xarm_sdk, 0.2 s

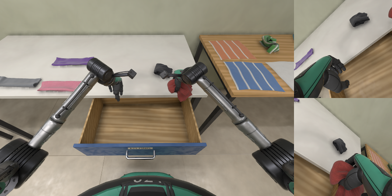R 538 -149 893, 5 0 -100, 100 -1 5, 13, tips 15 28 125, 22 56 125, 4 57 125, -12 50 122, -28 52 109. L 482 139 889, -21 0 -98, -98 0 21, 30, tips 15 -24 125, 21 -70 126, 4 -70 125, -12 -70 122, -28 -72 109. Base. Head 0 49. Camera 104 0 1359, 61 0 -79, 0 -100 0
right.set_servo_cartesian([538.2, -149.0, 892.7, 177.1, 0.1, 89.2])
right.set_gripper_position(119)
right.move_thumb(15.0, 27.8, 124.6)
right.move_index(21.6, 55.6, 125.5)
right.move_middle(4.4, 56.8, 125.2)
right.move_ring(-12.2, 50.4, 122.1)
right.move_little(-27.6, 51.7, 109.4)
left.set_servo_cartesian([482.5, 138.7, 888.8, 168.0, 0.1, -90.2])
left.set_gripper_position(269)
left.move_thumb(15.2, -24.2, 124.8)
left.move_index(21.4, -69.6, 125.8)
left.move_middle(3.9, -69.5, 125.3)
left.move_ring(-12.1, -70.0, 121.7)
left.move_little(-27.8, -72.2, 109.0)
base.move(0.0, 0.0, 0.0)
head.move(0.1, 48.7)

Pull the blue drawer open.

right.set_servo_cartesian([517.2, -142.8, 888.5, 178.1, 0.1, 89.7])
right.set_gripper_position(0)
right.move_thumb(15.1, 30.5, 124.2)
right.move_index(21.4, 53.8, 124.9)
right.move_middle(4.4, 56.9, 125.0)
right.move_ring(-12.5, 49.8, 121.7)
right.move_little(-27.6, 51.6, 109.4)
left.set_servo_cartesian([482.6, 138.7, 888.7, 168.0, 0.1, -90.2])
left.set_gripper_position(272)
left.move_thumb(15.2, -24.3, 124.8)
left.move_middle(3.9, -70.0, 125.2)
left.move_ring(-12.1, -70.1, 121.8)
